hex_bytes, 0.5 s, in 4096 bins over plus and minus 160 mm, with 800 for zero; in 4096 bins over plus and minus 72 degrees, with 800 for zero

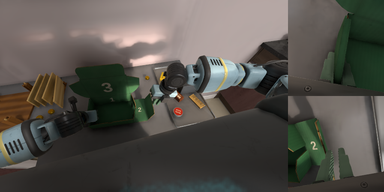R 61 485 290, -28 96 0, 95 28 14, 12. L -281 531 253, -10 80 59, 99 1 15, 9. Base. Head -14 56. Camera 1355, 0 82 57, 100 0 0

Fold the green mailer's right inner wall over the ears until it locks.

80861E68C7CB82D8054FB800800800800800800FF2800800800800800
